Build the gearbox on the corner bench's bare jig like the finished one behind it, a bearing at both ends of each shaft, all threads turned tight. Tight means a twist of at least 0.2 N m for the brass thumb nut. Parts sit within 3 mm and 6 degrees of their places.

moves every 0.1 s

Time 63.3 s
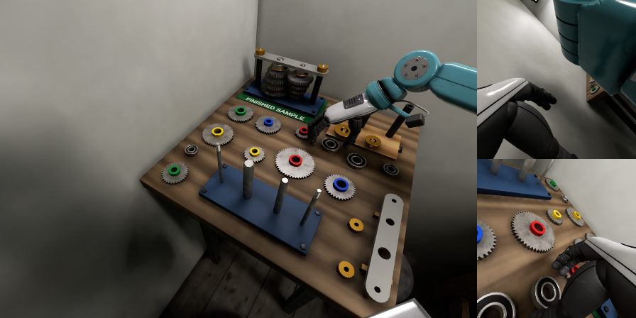C549 R559603355500600500402500520067t515506624i524588626m506588625e618549291 L409557220510588547480548414096t515512623i521394624m504394625e423589161 E484550

R500506500
R500505500
R500500500
Rm500501500
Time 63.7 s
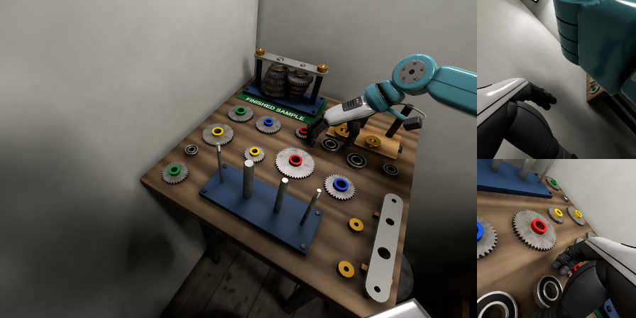C549 R559604355499600500402499520067t515506624i524588626m506588625e618549292 L409557220510588547480548415096t515512623i521394624m504394625e423589162 E484550

hold
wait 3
R501500500t500501500m500499500
R501499500t500505500i500496500m500495500
R501499500
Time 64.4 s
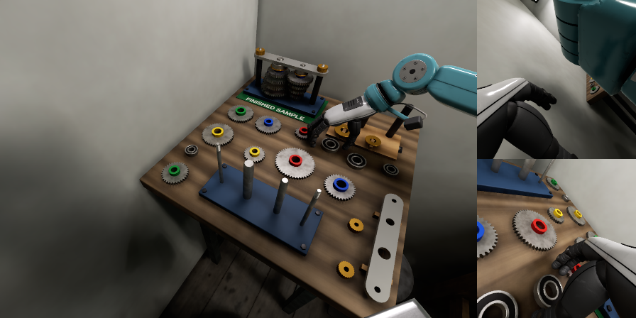C549 R559604355500600500402500520065t515507624i524588626m506587625e618549291 L409557220510588547480548414096t515512623i521394624m504394625e423589161 E484550

Rt500505500i500496500m500495500
Rt500504500i500495500m500495500
Rt500504500m500495500
Rt500504500i500495500m500495500
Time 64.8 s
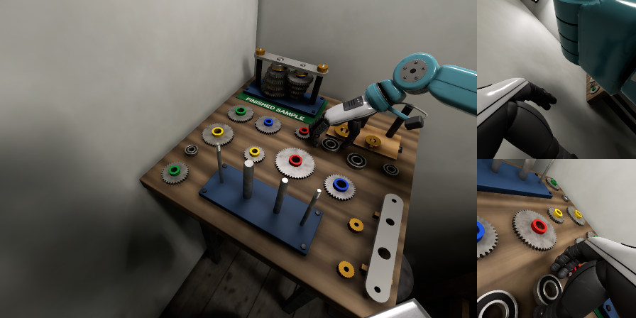C549 R559604355500600500402500520053t515512624i524582626m506580625e618549291 L409557220510588547480548414096t515512623i521394624m504394625e423589161 E484550

Rt500504500i500495500m500495500
Rt500504500i500495500m500495500
Rt500504500i500495500m500495500
Rt500504500i500495500m500495500
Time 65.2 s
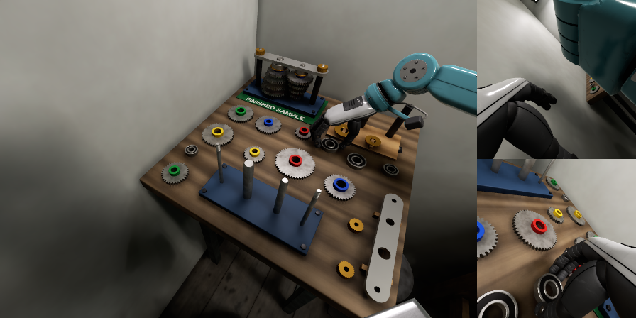C549 R559604355500600500402500520043t515516624i524576626m506574625e618549291 L409557220510588547480548414096t515512623i521394624m504394625e423589161 E484550

Rt499500500i500494500m500495500
Rt500499500i500494500m500501500
Rt500504499i500498499m500499499
Rt501514498i499497499m500496499
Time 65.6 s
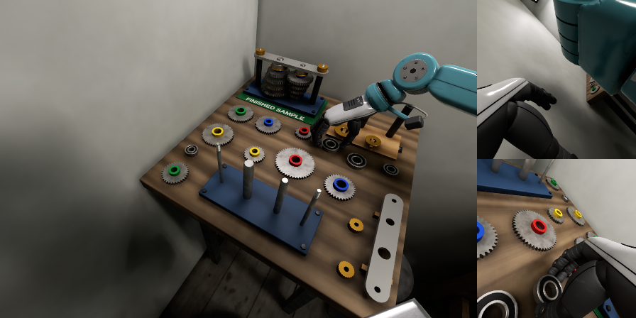C549 R559604355500600500402500520041t515515624i524571626m506573625e618549291 L409557220510588547480548414096t515512623i521394624m504394625e423589161 E484550

Rt501518497i499495498m500493498
Rt501517497i499493498m500493498
Rt501513498i499493499
hold
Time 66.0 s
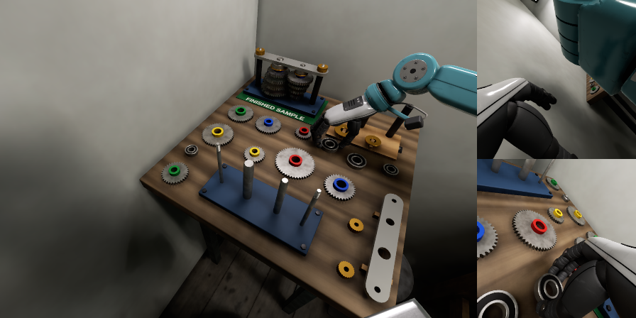C549 R559604355500600500402500520039t515519624i524572625m506572625e618549291 L409557220510588547480548414096t515512623i521394624m504394625e423589161 E484550

hold
R496490496
R489479492500499500500
R478470485500498500500
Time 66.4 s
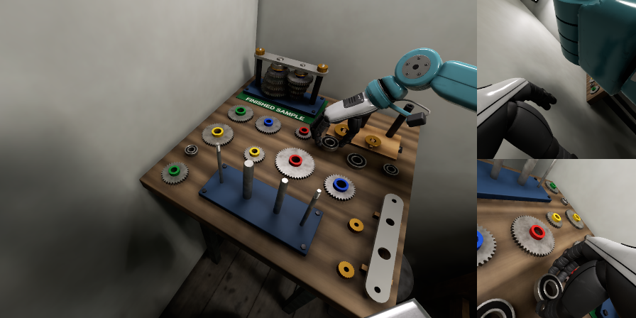C549 R557600353500600500402500520039t515518624i524572625m506572625e619548291 L409557220510588547480548414096t515512623i521394624m504394625e423589161 E484550

R469467478500497500500t501514497
R465465475500496500500t501516497i499492498m500492498
R464465474500496500500t501518497i499491498m500491498
R464466474499496500500t501519496m500491497
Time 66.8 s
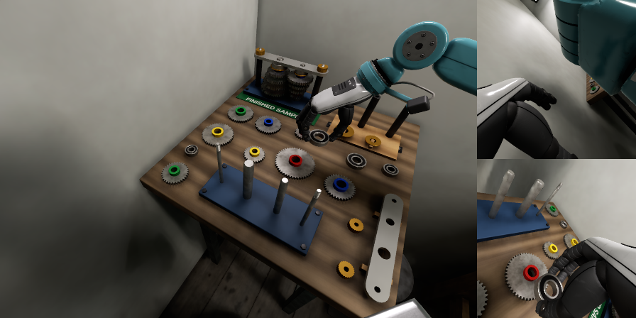C549 R545587345500600501401500516038t515519624i524572625m506572625e618545293 L409557220510588547480548414096t515512623i521394624m504394625e423589161 E484550

R464466475499497500500i499491498
R464467475500497500500e487492516
R464468474500496501500e484491518
R461473472499496501500e481493520
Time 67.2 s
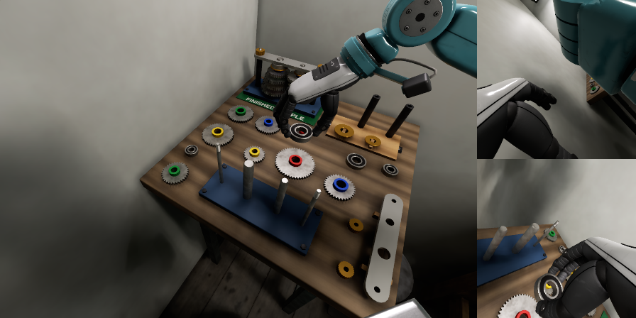C549 R530573334501600501401500511038t515519624i524572625m506572625e612542300 L409557220510588547480548414096t515512623i521394624m504394625e423589161 E484550

R459481470499496500500e476495523
R457494469500496500500e475497522
R458505470500497500500e473502521
R467511477500498501500e478505515
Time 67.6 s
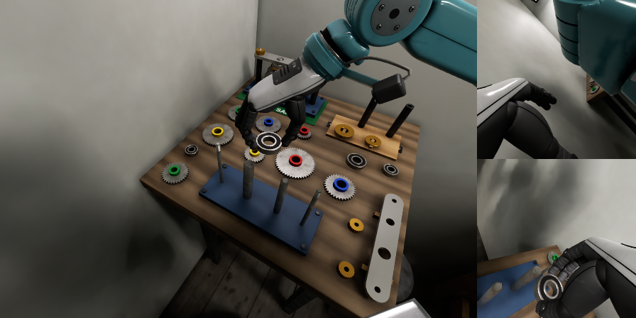C549 R510568319501600500400501505038t515519624i524572625m506572625e601541309 L409557220510588547480548414096t515512623i521394624m504394625e423589161 E484550

R478513484500498501500
R489508492
R497503497
hold
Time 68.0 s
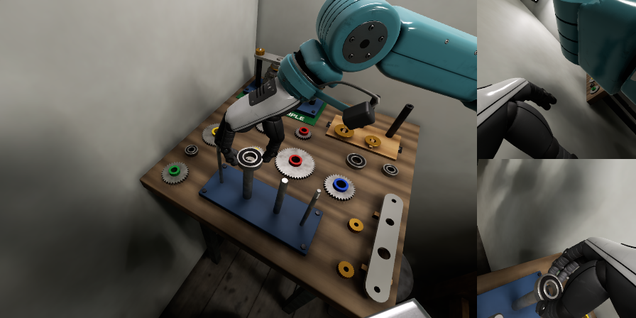C549 R504571315500600500400500503038t515519624i524572625m506572625e597543312 L409557220510588547480548414096t515512623i521394624m504394625e423589162 E484550

hold
hold
R499501501
R499503501
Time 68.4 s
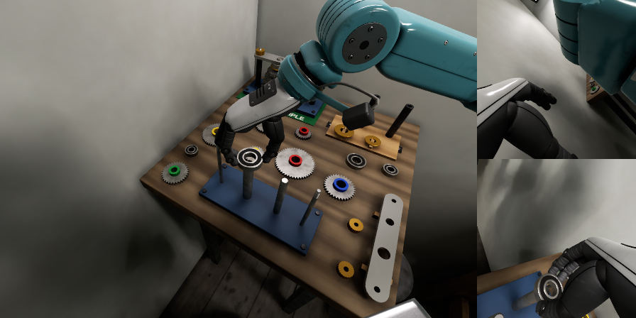C549 R504572315500600500400500503038t515519624i524572625m506572625e597543312 L409557220510588547480548414096t515512623i521394624m504394625e423589162 E484550

R499505501
R499505500
R500504500
R500503500
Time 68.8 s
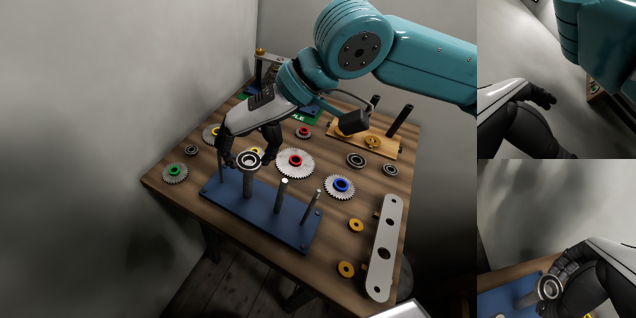C549 R503574315500600500400500503038t515519624i524572625m506572625e597544312 L409557220510588547480548414096t515512623i521394624m504394625e423589162 E484550

R500502500
hold
hold
hold
R500507500
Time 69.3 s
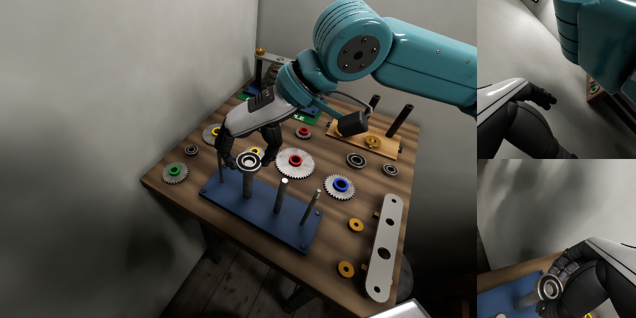C549 R503575315500600500400500503038t515519624i524572625m506572625e597544312 L409557220510588547480548414096t515512623i521394624m504394625e423589162 E484550

R500516500
R500526500
R500533500
R501535500
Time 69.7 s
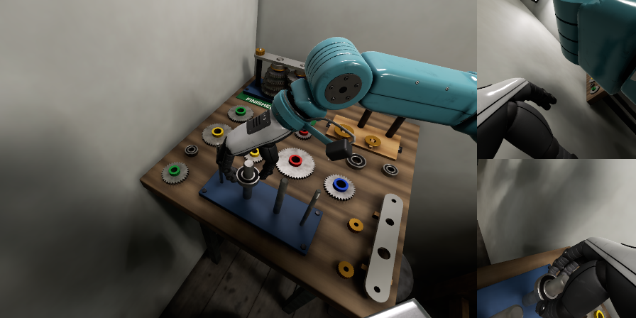C549 R503586315500600500400500503038t515519624i524572625m506572625e598549310 L409557220510588547480548414096t515512623i521394624m504394625e423589162 E484550

R501533500
R500525500
R500517500
R500508500
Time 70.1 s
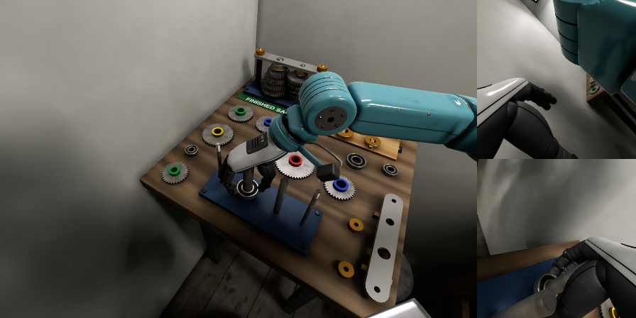C549 R504596315500600500400500503038t515519624i524572625m506572625e599554308 L409557220510588547480548414096t515512623i521394624m504394625e423589162 E484550

R500502500
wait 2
Rt501510499i499495499m500496499
R500499500t501500500i500499500m500499500
Rt500499500i500501500m500501500
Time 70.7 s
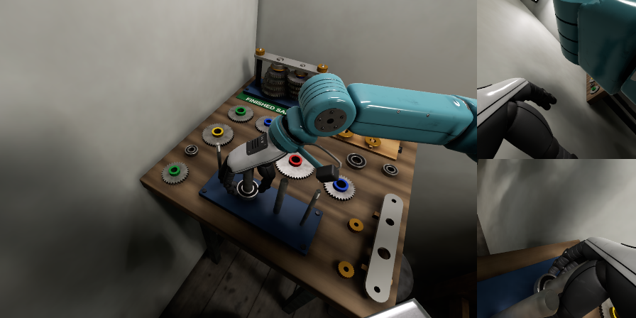C549 R504596315500600500400500503039t516518624i524572625m506572625e599555308 L409557220510588547480548414096t515512623i521394624m504394625e423589162 E484550

R500496500t500499500i500502500m500502500
R500485500t500499500i500502500m500502500
R500472500500499500500t500498500i500503500m500503500
R500458500t499495500i500507500m500507500e497478507
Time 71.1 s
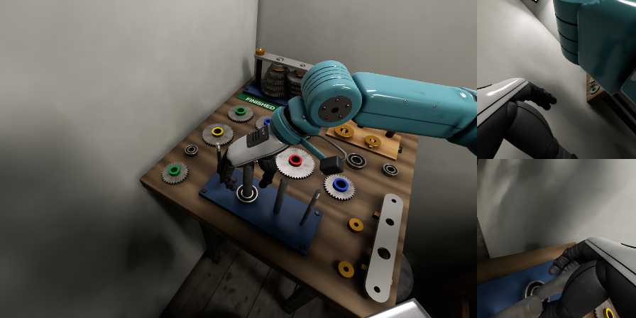C549 R503590315500600500400500503044t516516624i524575625m506575625e598552309 L409557220510588547480548414096t515512623i521394624m504394625e423589162 E484550

R501449500500498500500t499496500
R507447501499497500500
R515453504499497500500
R532476508500498500500
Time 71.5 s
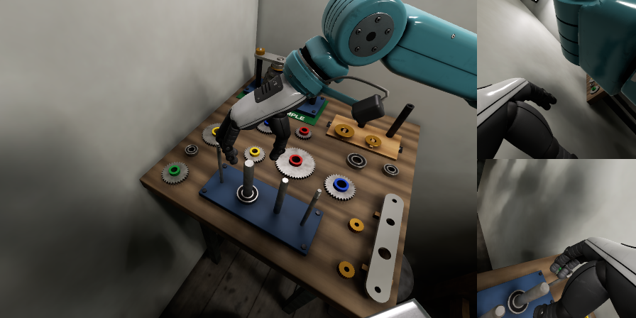C549 R507568316500600500400500499053t515512624i524581625m506581625e599542311 L409556220510588547480548414096t515512623i521394624m504394625e423589161 E484550

R546501510500498500500
R553517511500498499500
R552521511500497499500
R551522511
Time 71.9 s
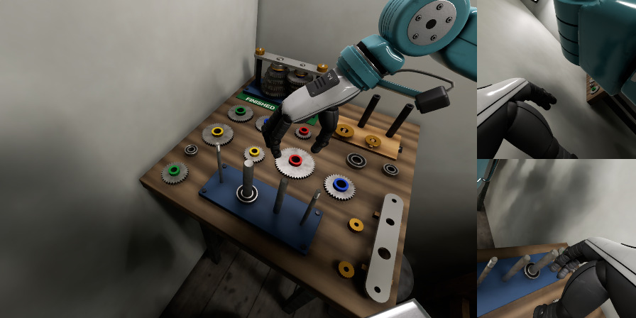C549 R527572320500600500400500495054t515512624i524581625m506581625e614543297 L409556220510588547480548415096t515512623i521394624m504394625e423589161 E484550

R552522512500498500500
R552522512500497500500
R552522511500497499500
R552522511500498499500
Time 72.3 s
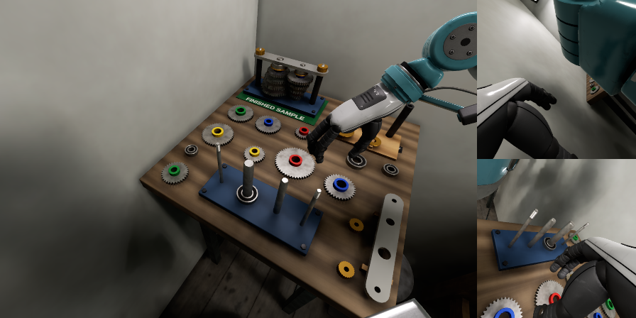C549 R549582325499600500400499492054t515512624i524581625m506581625e625541282 L409556220510588547480548415096t515512623i521394624m504394625e423589161 E484550

R552521511500498499500
R552521511500497499500
R551522512500497500500
R551522511500497500500
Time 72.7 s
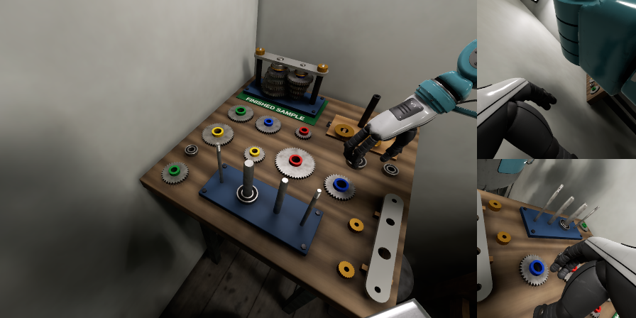C549 R572591330499600500401499489054t515512624i524581625m506581625e628538274 L409556220510588547480548415096t515512623i521394624m504394625e423589161 E484550

R549522511
R540520508500498499500
R527517506
R513510503
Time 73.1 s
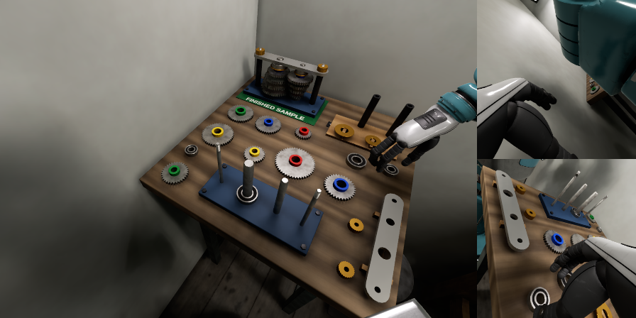C549 R588599333499600499401499486054t515512624i524581625m506581625e629539274 L409556220510588547480548415096t515512623i521394624m504394625e423589161 E484550

hold
hold
hold
hold
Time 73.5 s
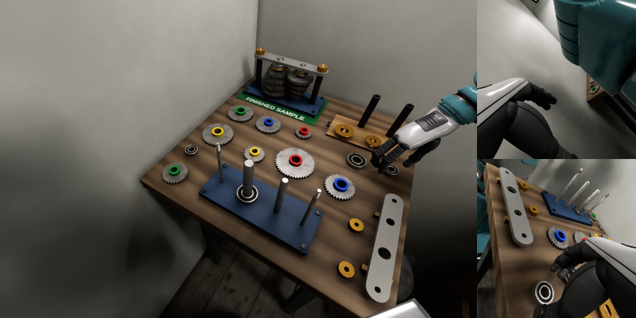C549 R590600334500600499401500486054t515512624i524581625m506581625e629539274 L409556220510588547480548414096t515512623i521394624m504394625e423589161 E484550

R500504500t500505500i500497500m500498500
R500508500t500507500i500495500m500495500
R501509500i500495500
R501508500t500505500i500495500m500495500
